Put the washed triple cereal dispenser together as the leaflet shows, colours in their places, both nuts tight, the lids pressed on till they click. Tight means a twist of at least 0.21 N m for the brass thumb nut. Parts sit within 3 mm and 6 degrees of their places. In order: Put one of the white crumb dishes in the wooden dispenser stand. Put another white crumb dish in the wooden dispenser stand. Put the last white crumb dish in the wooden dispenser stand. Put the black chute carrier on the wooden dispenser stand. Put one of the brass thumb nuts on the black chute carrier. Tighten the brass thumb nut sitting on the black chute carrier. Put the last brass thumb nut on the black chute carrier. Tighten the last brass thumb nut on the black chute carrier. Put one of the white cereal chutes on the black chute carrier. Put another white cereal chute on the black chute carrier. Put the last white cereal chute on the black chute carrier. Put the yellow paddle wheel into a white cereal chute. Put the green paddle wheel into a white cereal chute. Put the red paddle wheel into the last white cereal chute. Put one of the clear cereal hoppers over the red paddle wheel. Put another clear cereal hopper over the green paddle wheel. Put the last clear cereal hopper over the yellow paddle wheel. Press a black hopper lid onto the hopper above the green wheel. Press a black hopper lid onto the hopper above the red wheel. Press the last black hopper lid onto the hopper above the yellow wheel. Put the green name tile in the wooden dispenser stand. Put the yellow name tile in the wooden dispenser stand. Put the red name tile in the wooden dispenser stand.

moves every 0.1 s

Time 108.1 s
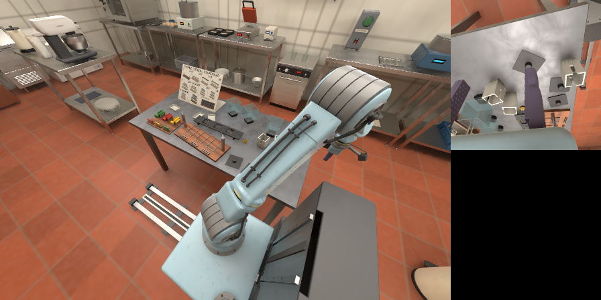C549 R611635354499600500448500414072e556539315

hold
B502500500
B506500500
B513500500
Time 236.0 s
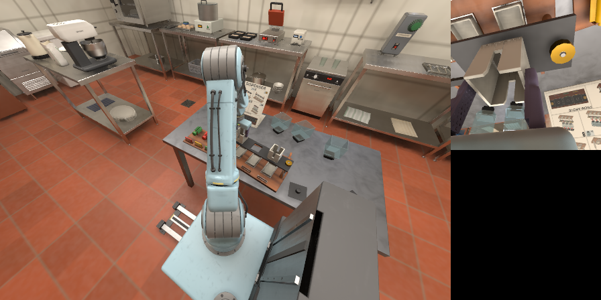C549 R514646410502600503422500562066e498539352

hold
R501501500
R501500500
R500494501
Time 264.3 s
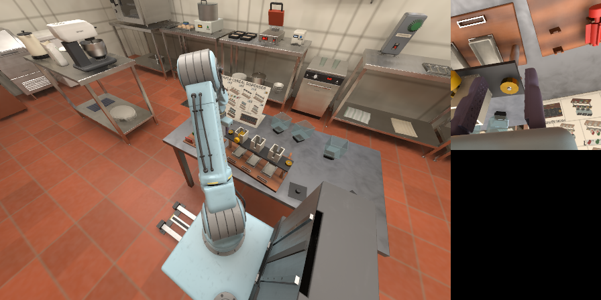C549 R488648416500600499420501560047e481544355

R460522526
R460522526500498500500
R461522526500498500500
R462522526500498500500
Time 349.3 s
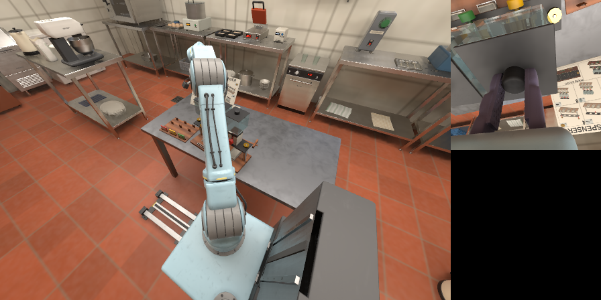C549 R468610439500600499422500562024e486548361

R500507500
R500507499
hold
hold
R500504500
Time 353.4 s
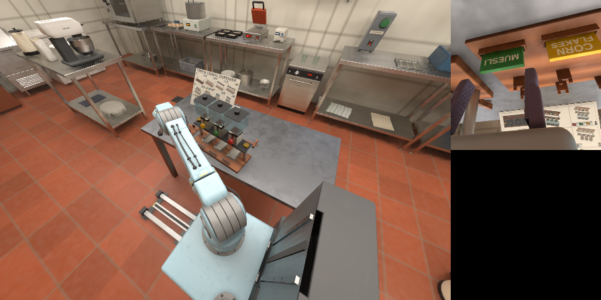C549 R414681446515596525414500552065e445596371

R500514500
R501511499
R501508499
R501504499
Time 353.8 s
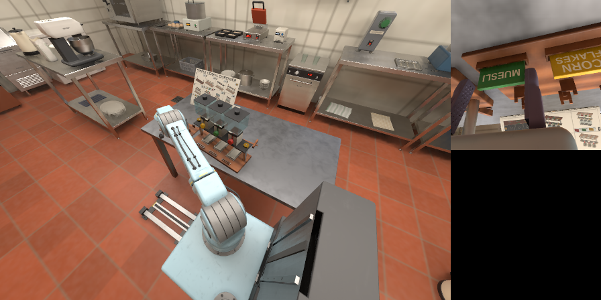C549 R414686445515596525415500552065e445599372

R501502500
hold
R500500500500500500460
R500500500500500500460
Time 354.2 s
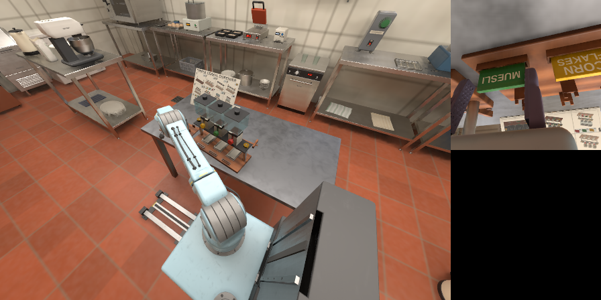C549 R414687445515596525415500552063e445599372

R500500500500500500460
R500500500500500500460
R500500500500500500490
R500500500500500500490
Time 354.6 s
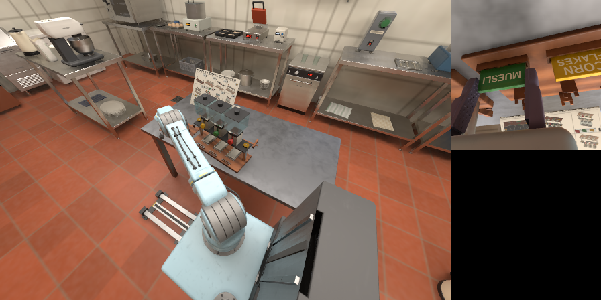C549 R414687445515596525415500552055e445599372

R500500500500500500490
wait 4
R500489500
R502478499
R508477494e508473498
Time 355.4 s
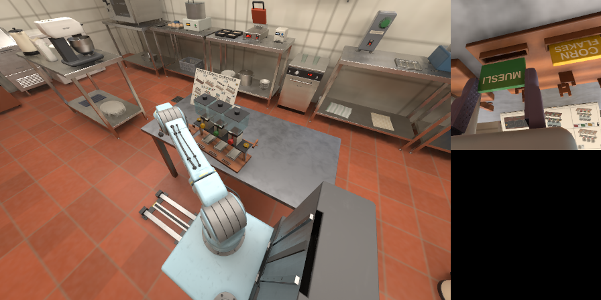C549 R415681445515596525415500552055e445596371

R517485489500501500500
R529490481500502500500
R539492474499503500500
R544496471499503500500
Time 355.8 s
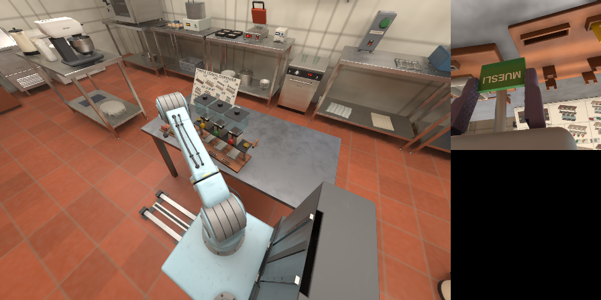C549 R429677436516596524416500555055e451579368

R546499470499503500500
R546500469499503500500
R547500469499503500500
R547500469500503500500
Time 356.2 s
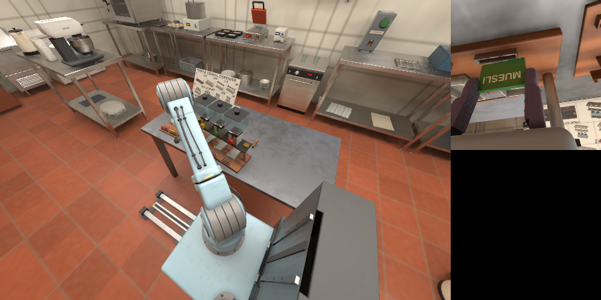C549 R449677423516596523419500558055e458565364

R546500469500503500500e515478492
R545502470499503500500
R544505472499503500500
R533505478
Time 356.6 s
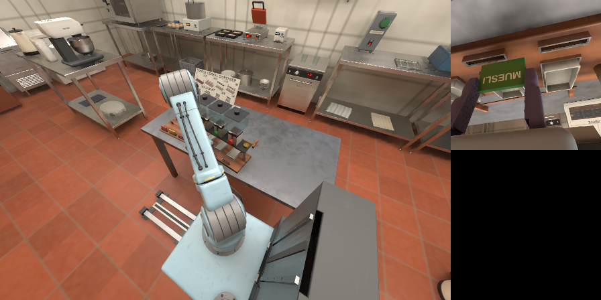C549 R468678410517596522421500561055e463557361

R523504484500501499500
R512502492
R504501497
hold
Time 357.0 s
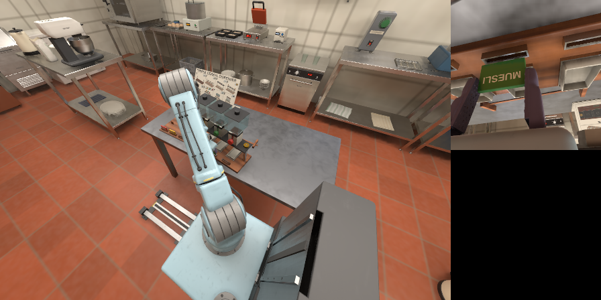C549 R473679407518596522422500562055e464556360

hold
R500504502500501500500
R501508503
R501509502
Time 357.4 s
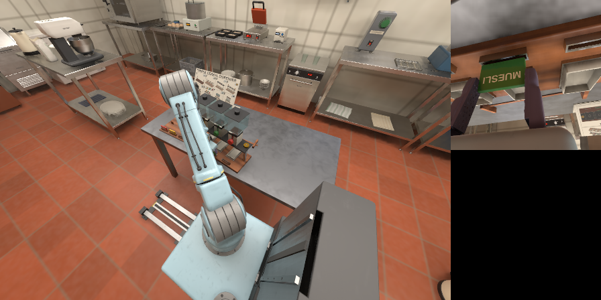C549 R473681408518596522422500563055e463558361

R501507501
R500507500
R500508500
hold
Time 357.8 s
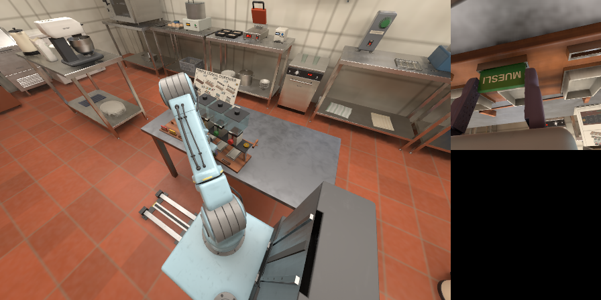C549 R473684408518596522422500563055e462560363

hold
R500500500
hold
R500500500500500500514
R500500500500500500511
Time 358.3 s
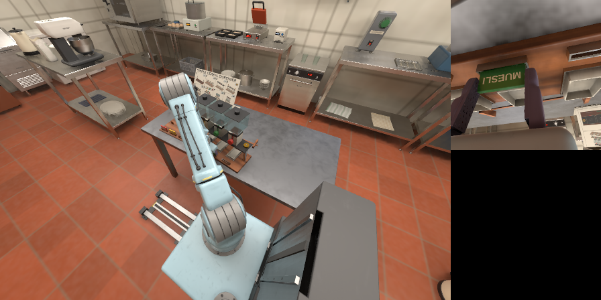C549 R473684408518596522422500563057e462561363

hold
hold
hold
R499497500
R499492501
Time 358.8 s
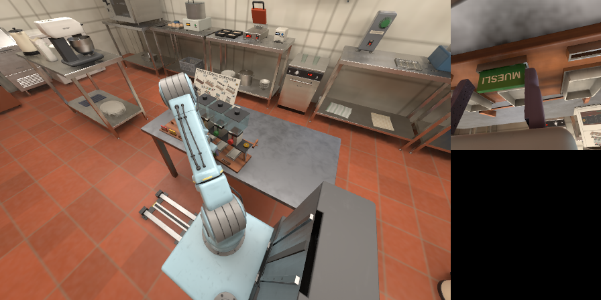C549 R473684408518596522422500563066e462560363

R499485501
R500480501
R500480500
R500483500
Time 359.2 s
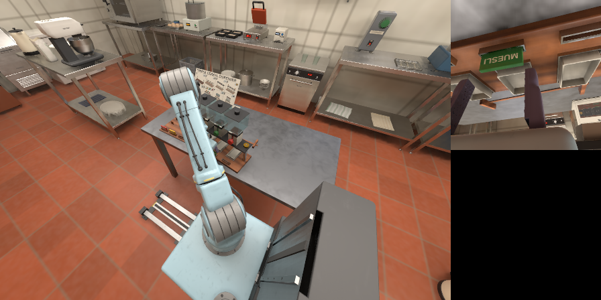C549 R473676409518596522422500563066e465555360

R500490500
hold
hold
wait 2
B503500500
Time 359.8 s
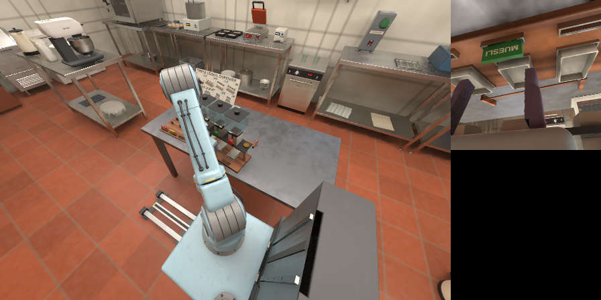C549 R473674409518596522422500563066e466553359

B510500500
B520500500
B530501500
B540501500
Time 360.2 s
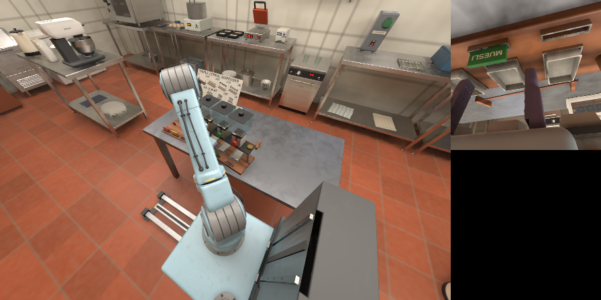C549 R472674409518596522422500563066e466553359

B548500500
B555500500
B559500499
B563501499
